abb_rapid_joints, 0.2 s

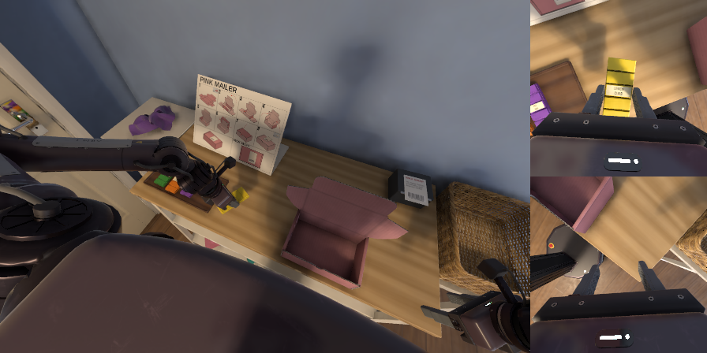R joints 88 105 -102 139 -66 -7 77, 298 -318 174, 17 18 -97, 70 -72 -1, 65. L joints 55 87 -86 131 -45 -25 95, 359 270 106, 31 -15 -94, -43 -90 0, 47. Torso joints 801. Base. Camera 118 30 701, 51 24 -82, 42 -91 0
T_ROB_R: MoveAbsJ [87.7,105.2,-101.9,139.2,-66.0,-6.9,76.8], vmax, fine, tool0;
T_ROB_R: g_MoveTo 65.5;
T_ROB_L: MoveAbsJ [54.6,86.5,-86.1,130.8,-44.8,-25.2,95.2], vmax, fine, tool0;
T_ROB_L: g_MoveTo 47.2;
Set_torso [801.1];
Set_base [0.0,0.0,0.0];

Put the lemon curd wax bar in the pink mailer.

T_ROB_R: MoveAbsJ [87.7,105.3,-101.9,139.2,-66.1,-6.9,76.8], vmax, fine, tool0;
T_ROB_L: MoveAbsJ [57.3,79.0,-86.7,133.1,-50.1,-24.5,86.9], vmax, fine, tool0;
T_ROB_L: g_MoveTo 38.9;
Set_base [0.1,0.1,0.0];
